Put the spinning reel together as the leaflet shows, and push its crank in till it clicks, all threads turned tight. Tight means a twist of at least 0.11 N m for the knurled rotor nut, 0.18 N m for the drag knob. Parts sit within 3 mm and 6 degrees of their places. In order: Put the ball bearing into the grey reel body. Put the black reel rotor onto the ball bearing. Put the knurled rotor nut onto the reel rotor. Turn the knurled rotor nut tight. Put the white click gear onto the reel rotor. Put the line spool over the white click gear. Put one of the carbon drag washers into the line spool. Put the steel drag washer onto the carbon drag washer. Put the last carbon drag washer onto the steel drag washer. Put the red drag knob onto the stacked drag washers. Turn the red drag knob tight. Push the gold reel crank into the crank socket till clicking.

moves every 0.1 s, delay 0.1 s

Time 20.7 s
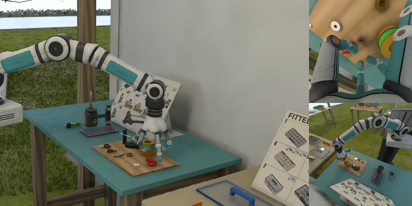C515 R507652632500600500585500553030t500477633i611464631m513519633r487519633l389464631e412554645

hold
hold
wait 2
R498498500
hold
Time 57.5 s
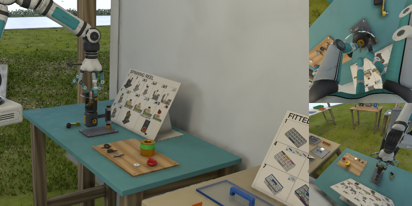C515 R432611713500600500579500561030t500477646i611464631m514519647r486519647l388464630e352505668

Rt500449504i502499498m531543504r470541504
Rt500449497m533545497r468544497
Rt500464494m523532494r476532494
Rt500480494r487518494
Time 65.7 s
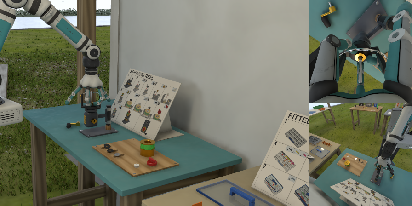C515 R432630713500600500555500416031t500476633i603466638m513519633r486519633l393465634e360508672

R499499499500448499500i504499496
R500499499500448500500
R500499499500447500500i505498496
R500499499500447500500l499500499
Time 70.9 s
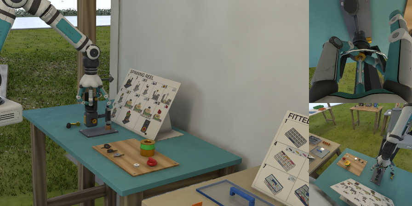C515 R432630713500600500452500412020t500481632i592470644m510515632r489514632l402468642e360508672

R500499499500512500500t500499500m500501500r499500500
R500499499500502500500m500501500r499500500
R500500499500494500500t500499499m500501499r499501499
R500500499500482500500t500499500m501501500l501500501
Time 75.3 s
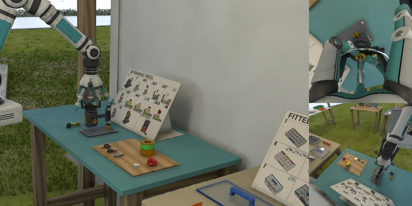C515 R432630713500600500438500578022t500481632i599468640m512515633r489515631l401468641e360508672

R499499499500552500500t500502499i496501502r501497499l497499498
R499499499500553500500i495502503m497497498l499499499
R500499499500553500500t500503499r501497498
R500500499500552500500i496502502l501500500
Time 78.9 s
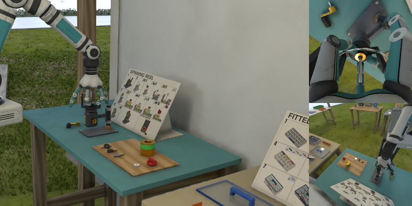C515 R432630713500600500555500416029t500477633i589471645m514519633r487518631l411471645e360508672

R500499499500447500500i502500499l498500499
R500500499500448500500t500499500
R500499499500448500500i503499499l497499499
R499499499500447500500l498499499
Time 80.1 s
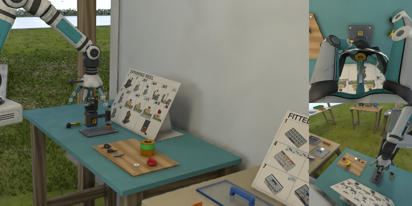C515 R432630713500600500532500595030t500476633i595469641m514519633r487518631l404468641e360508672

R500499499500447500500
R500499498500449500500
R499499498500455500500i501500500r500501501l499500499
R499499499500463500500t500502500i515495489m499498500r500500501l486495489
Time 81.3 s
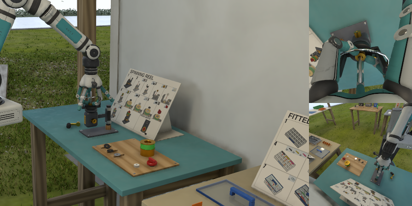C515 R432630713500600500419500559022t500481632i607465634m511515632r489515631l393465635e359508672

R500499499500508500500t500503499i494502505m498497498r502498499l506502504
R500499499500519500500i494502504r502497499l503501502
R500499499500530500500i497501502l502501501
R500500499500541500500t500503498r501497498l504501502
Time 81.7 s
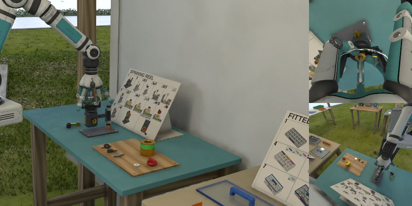C515 R432630713500600500428500570021t500482632i601467639m511515633r490515632l400467640e360508672

R500500499501548500500i497501502m497497498l505502503
R499499499501552500500r501497498l506502503
R499499499500553500500i496501502l505502503
R500499499500553500500l505502502
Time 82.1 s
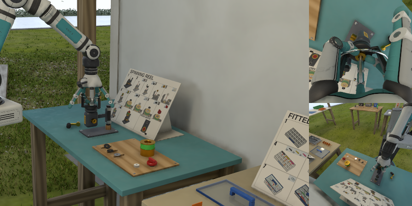C515 R432630713500600501487499599021t500482632i598468641m511515633r490515632l404469642e359508672

R500499499500552500500i498501501l505501502
R500499499500552500500i497501502
R500500499500553500500
R500499499501553500500
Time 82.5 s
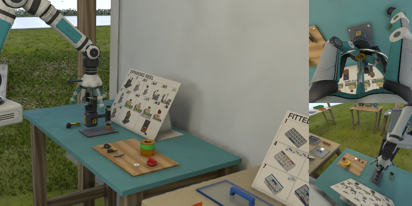C515 R432630713500600500560500580021t500482632i595469643m511515633r490515632l410471645e359508672

R500499499501553500500
R500499499501553500500
R500499499500552500500
R500499499500552500500
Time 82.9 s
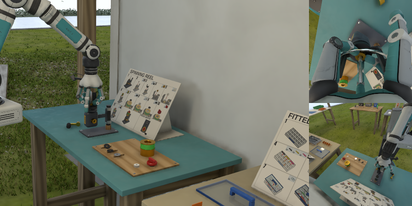C515 R432630713501600500599499514021t500482632i592470644m511515633r490515632l411470645e359508672

R500499499500553500500
R499499499501553500500
R499499499501553500500
R500499499500553500500
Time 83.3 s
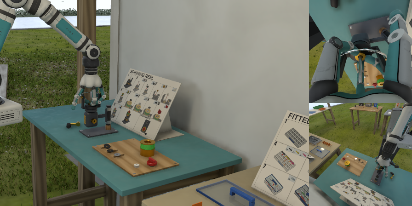C515 R432630713501600500581500441021t500482632i592470644m511515633r489515632l411470645e359508672

R500499499500553500500i501500499m497498498r501496498
R500499499500552500500
R499499499501552500500
R499499499501553500500i498501501
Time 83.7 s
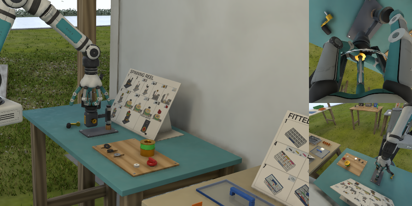C515 R432630713500600500516500401021t500482632i593470644m511515633r489515632l411470645e360508672

R500499499500552500500
R500499499500545500500
R499499499500536500500t500502499m498498498r501497498
R499499499500524500500t500501500i501500500m500499500r501499500
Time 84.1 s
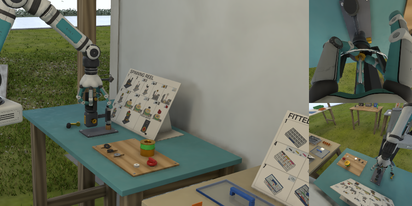C515 R432630713500600500446500416021t500482632i591471644m511515633r489515632l411470645e360508672

R500499499500513500500t500499500m501500500r500501500
R500499499500502500500m500501500
R500500499500493500500t500499499m500501499r499501499
R500500499500482500500t500499500m500501500
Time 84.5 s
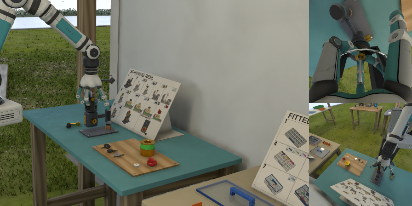C515 R432629713500600500428500431022t500481633i592470644m512515633r489516632l411470645e359508672

R499499499500471500500t500497500m502503500r497502500
R499499499500459500500t500497500r497503500
R499499499500451500500i501499499r498502500l498500499
R500499499500448500500r500501500
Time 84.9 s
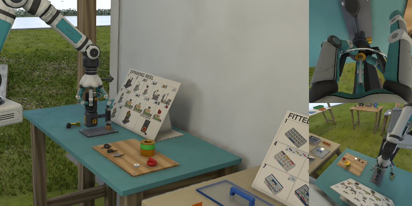C515 R432630713500600500462500407028t500478632i592470644m513518633r486517632l411470645e359508672

R500499499500447500500
R500499499500447500500
R500500499500448500500i502500499l499499499
R500500499500448500500i503499498l497499499
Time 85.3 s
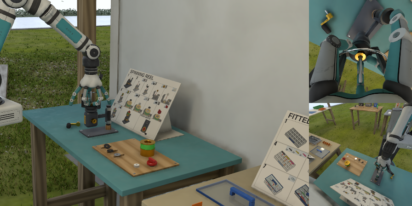C515 R432630713500600500538500407030t500477632i593470644m513519633r486519632l409471644e359508672

R499499499500447500500
R499499499500447500500
R499499499500448500500
R500499499500448500500i502499499l498499499
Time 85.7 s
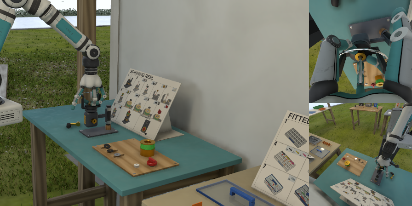C515 R432630713501600500592499460030t500477632i596469642m513519633r486519632l406469643e359508672

R500499499500447500500
R500499499500447500500
R499499499500447500500i501500499l498499499
R499499499500448500500i501500499
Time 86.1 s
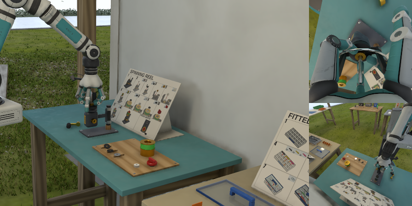C515 R432630713500600500593499536030t500477632i598468641m513519633r486519632l404469642e359508672

R500499498500448500500i503500498l497499498
R500499498500447500500
R500500499500447499500i503499498l498499498
R499500499500448499500l498499498
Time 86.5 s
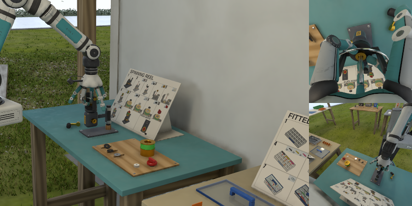C515 R432629713500600501541500591030t500477632i600468639m513519633r486519632l402468640e360508672

R499499499499448500500
R500499499499447500500i502499499l498500499
R500499499500448500500i504499497l496499497
R499499499500455500500l496499497
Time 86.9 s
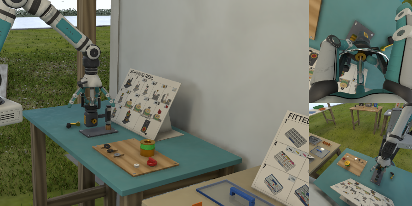C515 R432630713500600500466500594030t500477632i602467638m513519633r486519632l400467639e360508673

R499499499500464500500t500501501i510497492m499498500r500500501l488497491
R500499499500476500500t500504501m497496500r502497501l490497492
R500499499501487500500
Rt500501500m500499499r501498500
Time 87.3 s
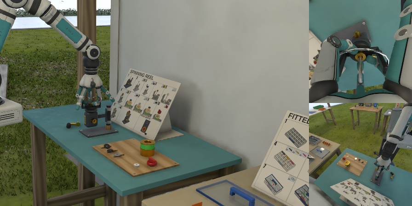C515 R432630713500600500422500563028t500478633i611464631m512518633r487518633l389464631e360508673

R499499499500499499500t500502498i499500500m499498498r501499499l500500501
Ri497501503l504501503
R500499499500500500500i496501503m498497499r501499499l505502504
Ri498501502l505502505
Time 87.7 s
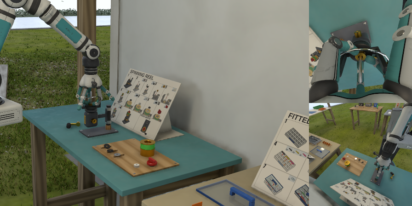C515 R432630713501600500419501559023t500481632i610464632m511516632r488516632l389464630e359508672

Rt500501500i498500501m499498499l503501503
Rt500502499i497501502m498497498r501498499l505501504
Rt500506497m496494496r503496497l504501503
Rt500509494i494502505m494491493r505493494l505502504
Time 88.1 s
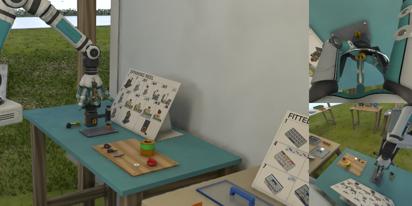C515 R432630713500600500419500559022t500481632i606465635m511516633r488516632l394466635e359508672

Rt500509494i494502504r506493494l506502504
Rt500509494i494502504m493490492r506493494l506502504
R499499499500503500500i495502503l506502504
R499499499500507500500t500510494i494502504r506492494l506502504
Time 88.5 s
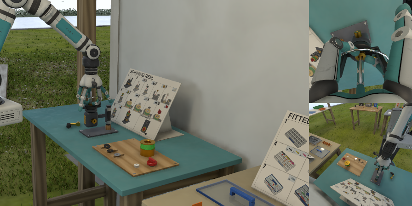C515 R432630713500600500419500559020t500483631i601467639m511515632r489515631l400467639e360508672

R499500499500517500500t500510493i493502504m492490492
R499500499500527500500
R499500499501537500500m492490491r506491493
R500500499501544500500t500512491i497501501m491489490r507490492
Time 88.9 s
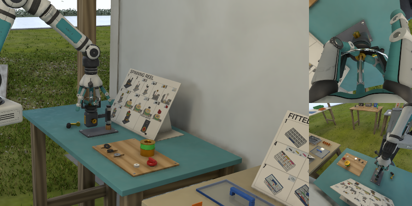C515 R432630713501600500436501577020t500483632i593470644m511515632r489515631l406470643e359508672

R500500499500548500500t500513490m490488489r508489491
R500499499500547501500i498501501
R500499499501543501500
R500500499501538500500
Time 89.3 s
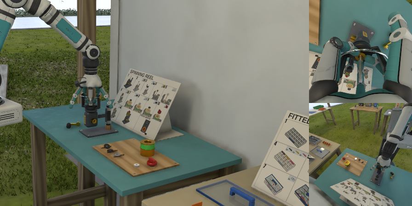C515 R432630713500600500497500600020t500483632i590471645m511515632r490515632l406470644e360508672

R500500499500533500500
R500499499500530500500
R500499499500529500500
R499499499500528500500
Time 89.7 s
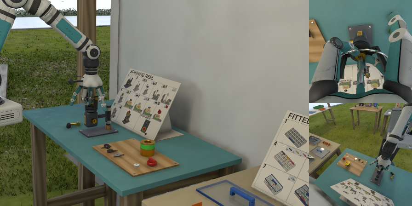C515 R432630713500600500546500589020t500483632i590471645m512514633r490515632l406470644e360508672

R499499500501528500500m488488488r506489491
R499500499501528500500
R499500499500529500500
R499499499500529500500
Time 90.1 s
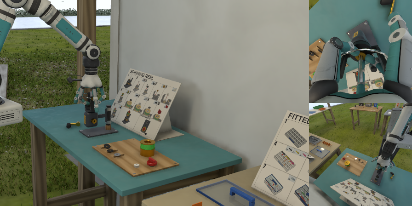C515 R432630713500600500578499562019t500483632i590471645m513513632r492516631l406470644e359508672

R499499500500529500500t500513491m486490488r504488491
R500500500500527500500
R500500499500521500500r502486491
R500500499501514500500
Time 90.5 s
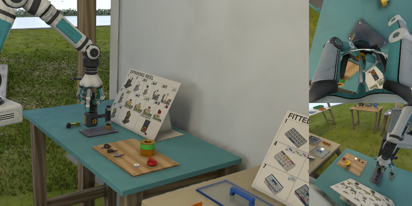C515 R432629713500600500595500530020t500483632i590471645m514512632r493517632l406470644e360508672

R500500498500511500500m484493488r501484490
R500499499500498500500
hold
R500499498
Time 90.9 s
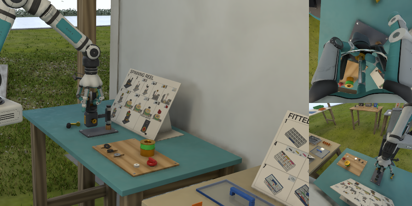C515 R432629713500600500599500515020t500483632i590471645m513511632r493518632l406470644e360508673

hold
Rt501513490m484493488r502483489
Rt500509494m492494493r504490494
Rt500502499m497499499r500497499
Rt500499500m500501500r500501500
Rm500501500r499501500
Rt500499500m501501500
Rt500499500m500501500r498501500
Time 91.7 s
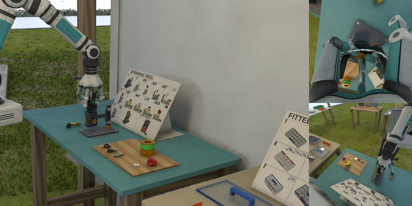C515 R432629713500600500598500518021t500482632i590471645m513512633r493518632l406470644e359508672

Rt500496500m502504500r497503500
Rt500495500m502504499
Rr499501500
Ri511496494m500503500r498499500l491497494
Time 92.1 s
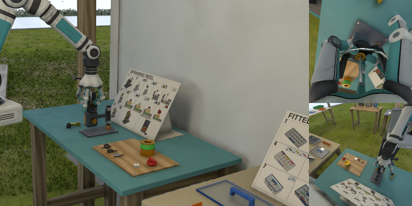C515 R432629713500600500598500518028t500478632i590471645m515515632r490520632l406470644e360508672

R500499499500499500500t500498500i513496492m500504500r497500500l489496493
R500499499500497500500t500495500i516495489m502506500r495503500l489496492
R499499499500494500500t500493500i512496491m503507500r494506500l491497493
R499499499500487500500i509497493m503506501
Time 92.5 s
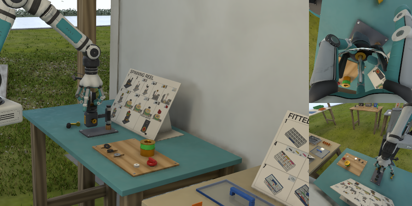C515 R432629713500600500598500519034t500474632i601467638m516520632r487521632l396466637e360508672

R499499499500479500500i506498495
R500499499500472500500i504499496l495499496
R500499499500468500500
R500498499500466500500i502499498l496499497
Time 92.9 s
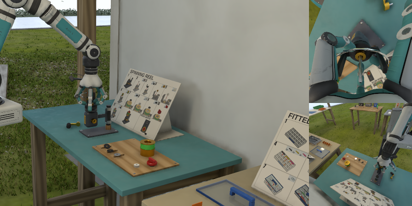C515 R432629713500600500591500541046t500469632i610464631m518525633r482526632l394465635e360508672

R499498499500468500500i501499500l496499496
R499499499500472500500l497499497
R499499499500478500500l496498496
R500499499500486500500
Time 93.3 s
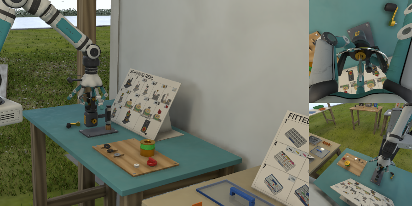C515 R432629713500600500558500581047t500469632i613463629m518525633r482526632l390465632e359508672

R500498499500493500500t500497504m502502503r498502504
R500497499t500493508m504505507r496505508
R500495498t500491510i501500499m506508511r494507511l499500499
R500495498t500491510m506509511r494507510
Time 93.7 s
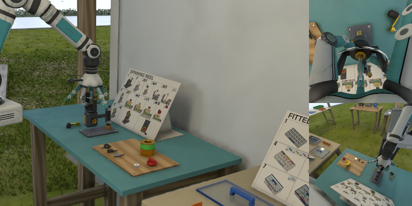C515 R432629713500600500546500589053t500466636i612463630m520528636r480528636l387463629e359508672

R499496498t500501499m499499499r500499499
Rt500500499m499499499r500499499
Rt500498502m501501502r499502503
R500499499t500493505m505507505r495507505
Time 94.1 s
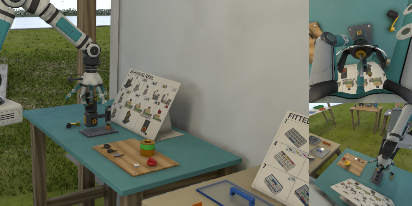C515 R432627713500600500547500588061t500462641i613463629m523531642r477531641l388464630e359507672

Rt500490504m506508504r494508504
Rt500488501m506509501r494509501
Rt500488500m507509500r493509500
Rt500489500m507509500r493509500
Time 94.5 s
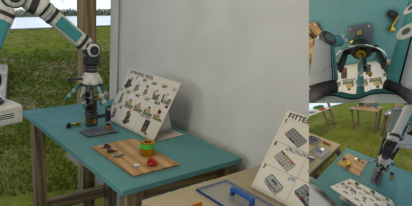C515 R432627713500600500547500588083t500450646i613463629m529540647r471540647l388464630e359507672

hold
hold
Rm501502500
Rt500499500
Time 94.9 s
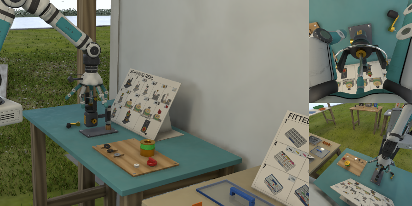C515 R432627713500600500547500588105t500440646i613463629m536549647r464549647l388464630e359507672

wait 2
R499491499
R499481499
R500469499
R500463498t500502500m499499500r501499500
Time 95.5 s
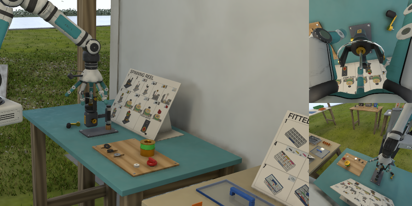C515 R432622713500600500547500588105t500439646i613463629m536549647r464549647l388464630e357506671

R504466493t500505500m497496500r503496500
R508474487500499500500t500509500m495493500r505493500
R517484474500498500500t500511500m494491500r507491500
R525492463500496500500t500511500m493491500r507491500
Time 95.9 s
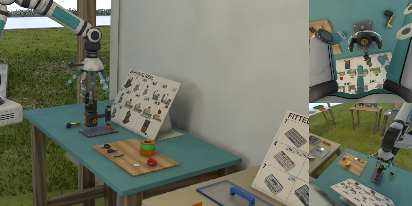C515 R433610710500600500546500589097t500444647i613463629m533546647r467546647l388464630e352505667

R530498455500495500500t500511497m493490497r507491497
R532500453500494500500t500511493m493490493r507491493
R532501453500494500500t500511490m493491490r507491490
R532502453500494500500t500510489m494492489r506492489
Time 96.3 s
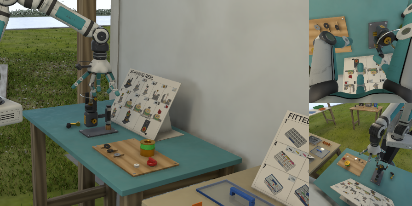C515 R445608692500600500540500592068t500458643i613463629m525534644r475534644l388464630e355505664

R531503453499494499500t500510492m494492492r506492492
R531505453499493499500t500508496m494492496r506492496
R531506454499493499500m495492499r505492499
R531507454500494500500t500503500m497495499r502497499
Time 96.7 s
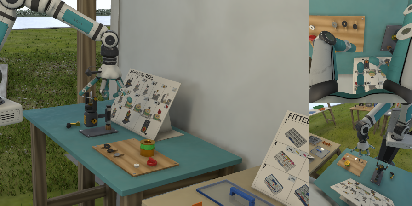C515 R459610669500600501530500596040t500472632i613463629m516523633r484523633l388464630e364508661

R530509454500494500500t500503500r502497499
R530512454499494499500t500503500m499499500
R530514455499494499500t500495501i498501502m497497498r502497498l500500499
R529516456499493499500t500501500i499500500m499500500r501499500l498499498
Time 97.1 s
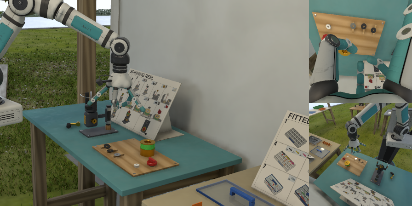C515 R471615649500600500521500598032t500475632i613463629m514519633r486519632l388464630e376513655

R528520458500493499500t500502500r500500501
R528524459500494499500i501500499m501501501
R526530462499494499500t500502500l499500499
R523535465499494499500
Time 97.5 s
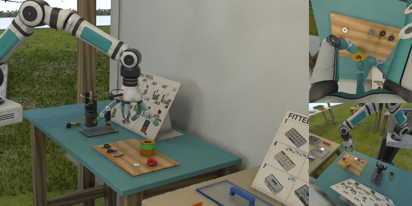C515 R483624631499600501511499599030t500476633i613463629m513519632r486519633l387463629e388523648

R519540471500494499500
R515544477500494499500
R509542486499495499500
R504536493499497499500
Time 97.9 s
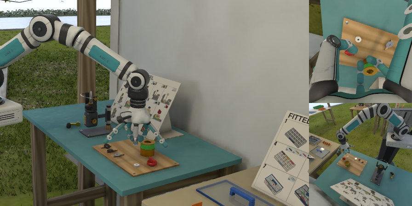C515 R491642619499600501502499600030t500477633i613464629m513519633r486519633l388464630e400536641

R501525497
R499516499500499499500
R499507500
hold
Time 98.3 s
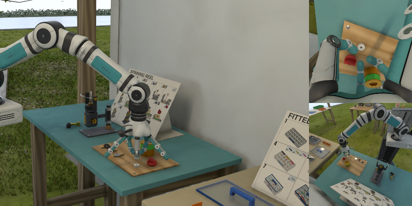C515 R491653617500600500499500600030t500477633i613464629m513519633r486519633l388464629e404542639

hold
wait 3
R498498501
hold
hold
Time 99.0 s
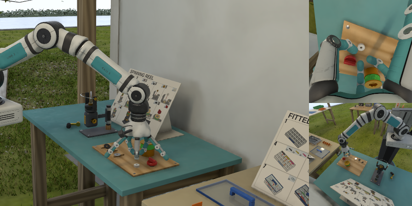C515 R491653617500600500499500600030t500477633i613464629m513519633r486519633l388464629e404542639

hold
R499507502
R498515503
R498521502
R499522500
